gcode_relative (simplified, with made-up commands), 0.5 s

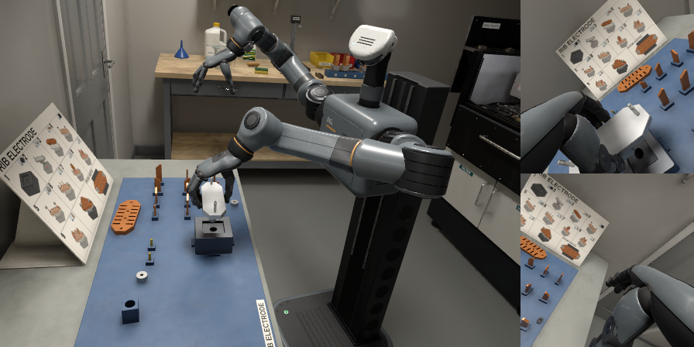R 454 -280 305, 0 0 -100, 95 -31 0, 96, tips 17 -13 122, 29 106 123, 6 107 125, -18 107 121. L 561 144 154, 0 3 -100, -98 19 0, 48, tips 17 -12 124, 26 -76 125, 6 -77 125, -15 -76 121. Base. Camera 769 945 650, -34 -82 -45, -94 34 9

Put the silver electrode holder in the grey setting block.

T2 G91 G1 X-7.1 Y-5.9 Z-19.0 A0.0 B0.0 C0.0 S33.3
